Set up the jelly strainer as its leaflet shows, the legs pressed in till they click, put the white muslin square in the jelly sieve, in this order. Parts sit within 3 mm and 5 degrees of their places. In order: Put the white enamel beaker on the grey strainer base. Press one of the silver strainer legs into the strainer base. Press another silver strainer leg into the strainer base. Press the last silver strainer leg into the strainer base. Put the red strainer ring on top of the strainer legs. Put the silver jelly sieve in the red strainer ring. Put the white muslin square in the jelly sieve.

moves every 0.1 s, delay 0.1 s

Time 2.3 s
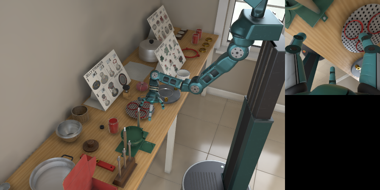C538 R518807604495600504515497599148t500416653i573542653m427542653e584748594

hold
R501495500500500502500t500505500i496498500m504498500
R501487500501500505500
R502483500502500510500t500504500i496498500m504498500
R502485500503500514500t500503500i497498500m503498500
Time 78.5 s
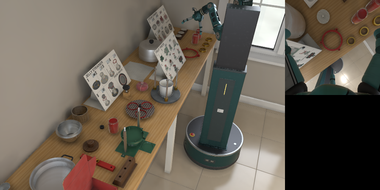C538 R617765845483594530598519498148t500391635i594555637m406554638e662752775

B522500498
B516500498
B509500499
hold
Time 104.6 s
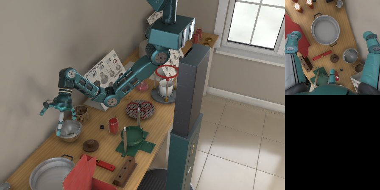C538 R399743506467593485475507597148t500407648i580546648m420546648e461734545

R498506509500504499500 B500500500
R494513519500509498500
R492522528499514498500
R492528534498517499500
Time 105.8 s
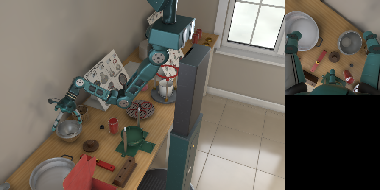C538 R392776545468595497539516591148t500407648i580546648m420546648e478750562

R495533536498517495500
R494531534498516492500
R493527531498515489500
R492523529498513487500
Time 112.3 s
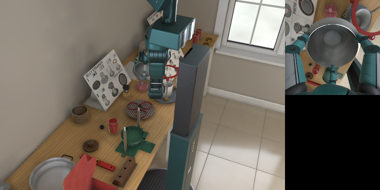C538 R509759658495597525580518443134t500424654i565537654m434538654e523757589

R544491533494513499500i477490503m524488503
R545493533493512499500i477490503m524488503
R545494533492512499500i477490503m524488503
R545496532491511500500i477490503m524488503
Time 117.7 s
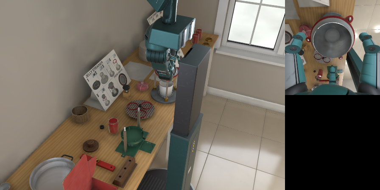C538 R546764685501600502557501418148t500416652i573542652m427542652e539741616

R459492490515491498500t500509500i491495500m510494500
R452496489515489498500t500506499i491495499m510494499
R448496490513487499500t500505500i491495500m510494500
R445495491509486500500t500505500i490494500m511494500
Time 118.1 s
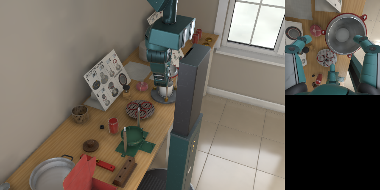C538 R530760682502598522567515427122t500430653i560534653m440534652e531749607

R444494493506486501500t500506500i490494500m511494500
R443494494503486501500t500508500i490494500m509495500
R443494494502486501500t500508500i496498500m505497500
R443493493502486501500t500508500i497498500m503498500
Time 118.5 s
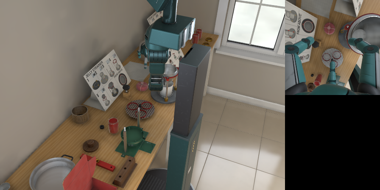C538 R504757678496595532581522446095t500439653i546527653m454527652e520752603

R444494492501486501500t500508500
R444494491501486501500t500501500i493496499m507496500
R443494492501486501500t500499500i499499500m501500500
R443494493501487501500t500501500
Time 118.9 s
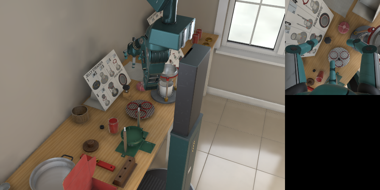C538 R483755675490594532589523462085t500447653i543525652m457525652e514751603

R444494493500487501500t500504500
R444494493500487501500m498501500
R444494492501488501500
R449495488501489501500
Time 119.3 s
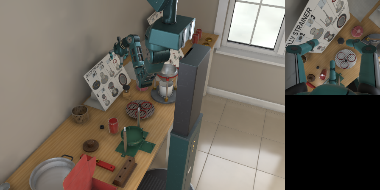C538 R459752672483594530595524479084t500449653i543525653m457525652e504747606

R455495484500489501500
R468496485500492501500
R481498489500495501500
R492499495
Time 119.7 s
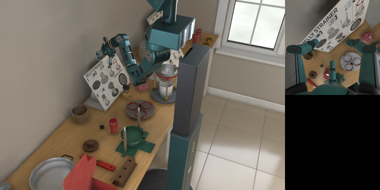C538 R440751666479594528597524493085t500449653i543525653m456525652e495744607

hold
hold
hold
B499500501
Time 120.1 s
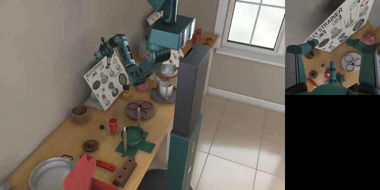C538 R438750665477593528597525495085t500449653i543525653m456525652e494744606

B497500505
B494500511
B491500518
B488500524
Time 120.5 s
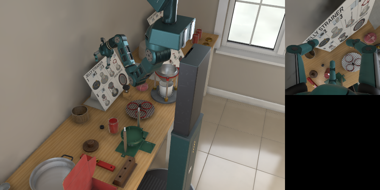C538 R437750663477593527597525496085t500449653i543525653m456525652e495744605

R500499498 B484500530
B481499535
B478499541
B476499546
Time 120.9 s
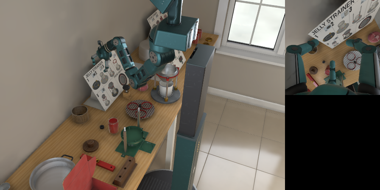C538 R434750651475593525597525504085t500449653i543525653m456525652e496744598

B473499550
B470498556
B467498561
R501500499 B465498564
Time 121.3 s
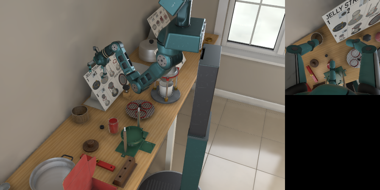C538 R431750631472593521595525518085t500449653i543525653m456525652e500744587

B463498567
B461497573
R500499500 B459497576
R500499500500499500500 B457497578
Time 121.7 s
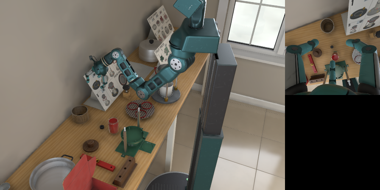C538 R432750602468593515590525537085t500449653i543525653m456525652e509745573

B456497580
R501500500 B455496584
B454496586
B453496586
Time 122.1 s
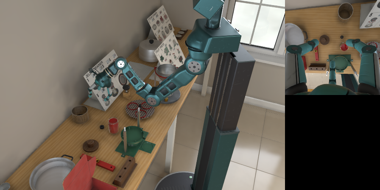C538 R443750564465593506576525560085t500449653i543525653m456525652e526744555

B453496586
B452496588
B452496589
B452495589
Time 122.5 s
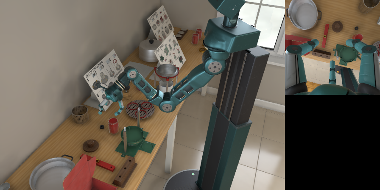C538 R462750532465593497559525577085t500449653i543525653m456525652e545744545

B452495588
B452496586
B454496583
B455496583
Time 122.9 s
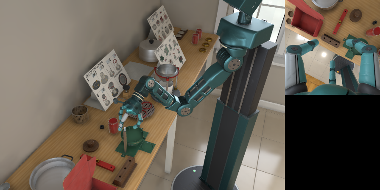C538 R489750506466593488537525590085t500449653i543525653m456525652e565744539

B456496582
B457496578
B459496575
B460496572
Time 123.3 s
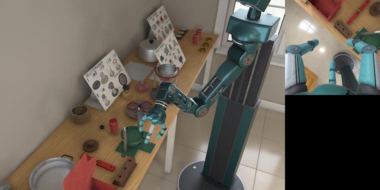C538 R519750489470593480514525596085t500449653i543525653m456525652e585744539

R499500501 B463497568
B465497563
B467497559
B469497555
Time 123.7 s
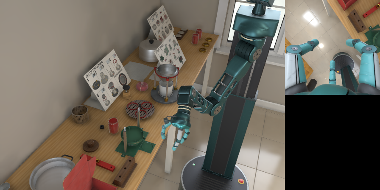C538 R544750481474593475497525597085t500449653i543525653m456525652e597744542

R499500500 B472498549
B475498543
B478498538
B480498534
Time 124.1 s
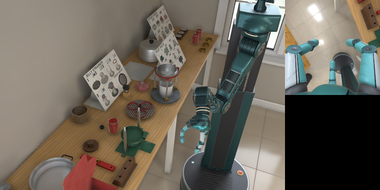C538 R566750478478593471482525595085t500449653i543525653m456525652e610744546

B483499527
R499500500 B487499522
B490499517
R498501499500501500500 B493499513
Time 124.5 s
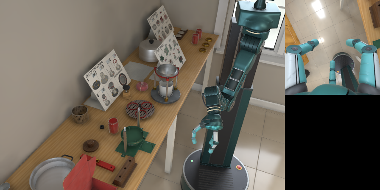C538 R579750478481593470473525593085t500449653i543525653m456525652e616744550

R499501499 B496499507
B498499503
B496499500
B490499497
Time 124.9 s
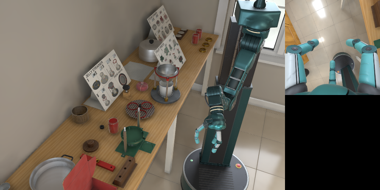C538 R582750479481593469472525593085t500449653i543525653m456525652e618744552

B483499492
B477499485
B471500477
R499498503 B465500471
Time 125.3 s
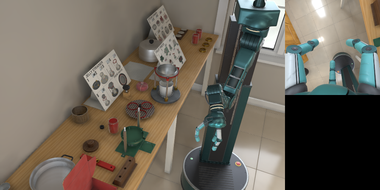C538 R583751484482594470472524593085t500449653i543525653m456525652e619744558

B460501468
B455502466
R500500501 B450502463
B445503463
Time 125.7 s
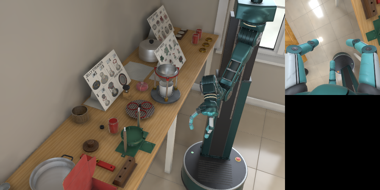C538 R576751508479593471479525595085t500449653i543525653m456525652e617744582

B441503462
B437504461
B434504461
B430504461
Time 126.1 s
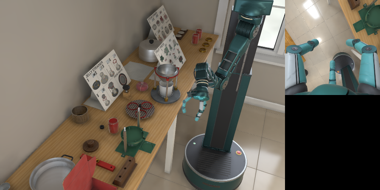C538 R570750541477593473488525596085t500449653i543525653m456525652e619744611

B428504462
B426505461
B425505461
B424504464
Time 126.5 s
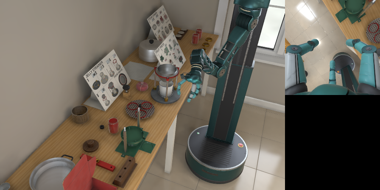C538 R567751576474593476498525597085t500449653i543525653m456525652e622744637

B422504465
B423504464
B423504463
B425504465
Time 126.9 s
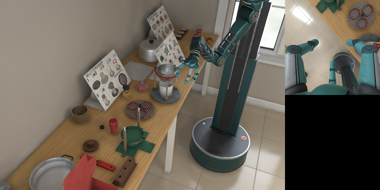C538 R570750618471593479509525596085t500449653i543525653m456525652e631744672

B426504465
B428503466
B430503468
B433503469
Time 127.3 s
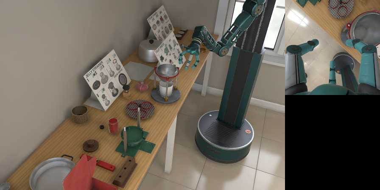C538 R578750662469593482521525595085t500449653i543525653m456525652e647744711

B436503470
B440502473
B445502475
B449502477
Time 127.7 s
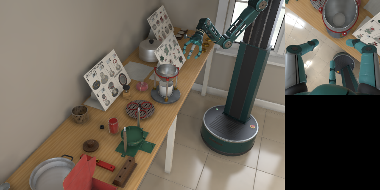C538 R587750691468593485529525593085t500449653i543525653m456525652e658744731

B454502479
B459501484
R500500498 B464501487
B469501489
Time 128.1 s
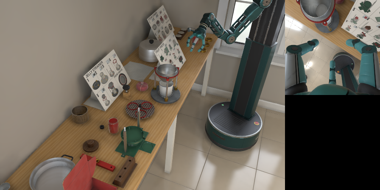C538 R596750716466593487535525590085t500449653i543525653m456525652e669744750

B475501491
B482500496
B488500498
B494500499
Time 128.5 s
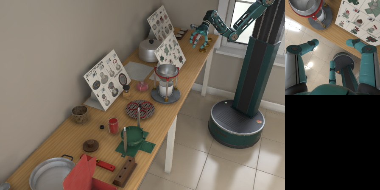C538 R603750728466593488538525589085t500449653i543525653m456525652e677744760

hold
hold
hold
hold
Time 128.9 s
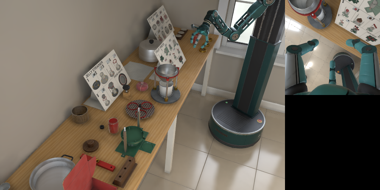C538 R603750728466593489538525589085t500449653i543525653m456525652e678744761

hold
hold
hold
hold
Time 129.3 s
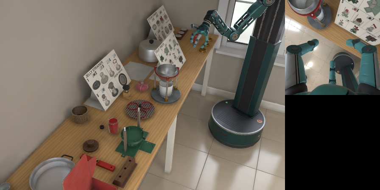C538 R603750728466593489539525589085t500449653i543525653m456525652e677744761

R500487500
R500473500
R500459500
R500455500
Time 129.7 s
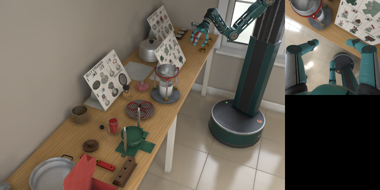C538 R603745728466593489539525589085t500449653i543525653m456525652e675742760

R500460500
R500471500
R500485500
hold
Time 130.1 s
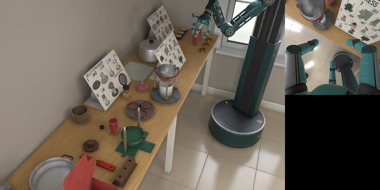C538 R603728728466593489539525589085t500449653i543525653m456525652e665733758

hold
hold
R500500500
hold
R500500499
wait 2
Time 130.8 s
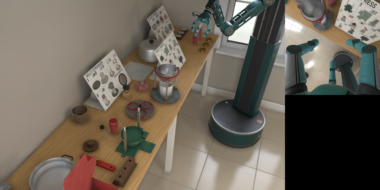C538 R603728728466593489539525589085t500449653i543525653m456525652e665733758

hold
B501500498
B505500493
B511500484
R499501499 B517500474
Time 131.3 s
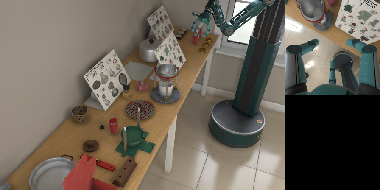C538 R602728729466593489539525589085t500449653i543525653m456525652e665733758

R498502499 B523499464
B528499455
R498501501 B534498448
B538498441
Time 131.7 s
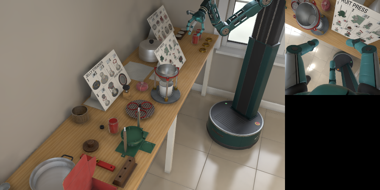C538 R591728736465593492547525585085t500449653i543525653m456525652e656733759

B543497434
R498500500 B546497429
B550496425
B553496421
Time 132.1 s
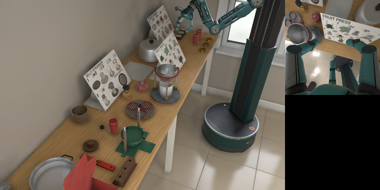C538 R571728753464593498561525575085t500449653i543525653m456525652e639733765

R499501501 B556495417
B557495415
B558495414
B558495415
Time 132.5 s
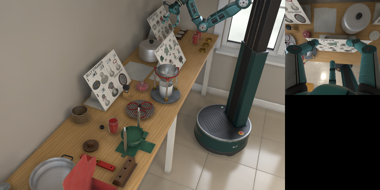C538 R550728782465593507577525558085t500449653i543525653m456525652e619733777

B559494415
B558495416
B556495420
B554495423
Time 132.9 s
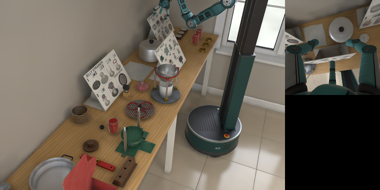C538 R535728816468593515589525537085t500449653i543525653m456525652e601733794

B551495426
B548496431
B545496437
B541497443
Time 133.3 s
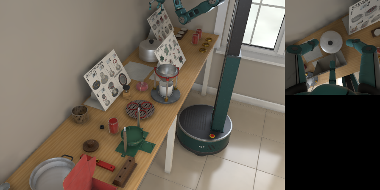C538 R529728849472593522596525516085t500449653i543525653m456525652e589733813

B536497449
B531498456
R501499499 B526498464
B520498473
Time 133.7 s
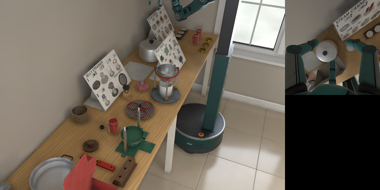C538 R530728875476593526597525500085t500449653i543525653m456525652e582733830

R501499498 B514499480
B509499489
R500499497
R500499498
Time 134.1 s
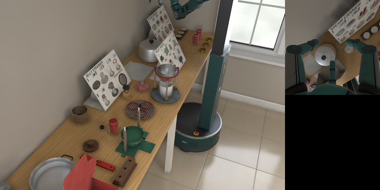C538 R530728882478593528597525495085t500449653i543525653m456525652e580733834

R501499499
hold
hold
hold
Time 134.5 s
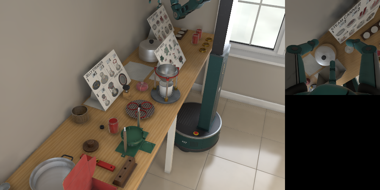C538 R530728882477593528597525495085t500449653i543525653m456525652e580733834

hold
hold
hold
R494504493499499500500 B500500500
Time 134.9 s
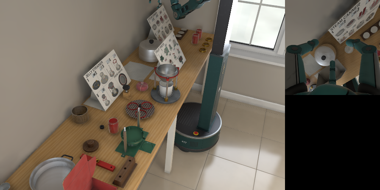C538 R530728882478593528597525495085t500449653i543525653m456525652e580733834

R486509485499497499500
R479516474499495499500
R475521465499493499500
R477525459499492500500
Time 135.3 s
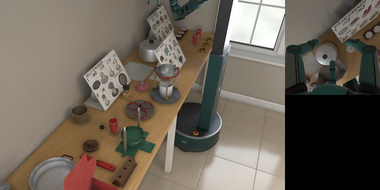C538 R526731877477594526597524498085t500449653i544525653m456525652e578735830

R481527456499492501500
R485528455500492501500
R486528455500492501500
R485528455499492501500
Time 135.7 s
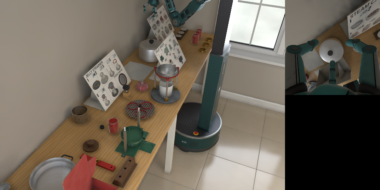C538 R517744856474594522596524511085t500449653i543525653m456525652e579746814

R483529455499492501500
R483528455499492500500
R483528455498492500500
R483528455498492500500
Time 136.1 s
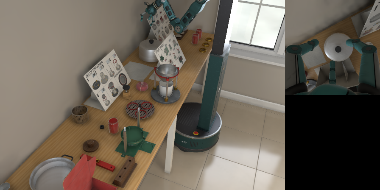C538 R511754839471594519595525520085t500449653i543525653m456525652e581751804

R483528455498492500500
R484528456498492500500
R484528456498492500500
R484529456498492500500
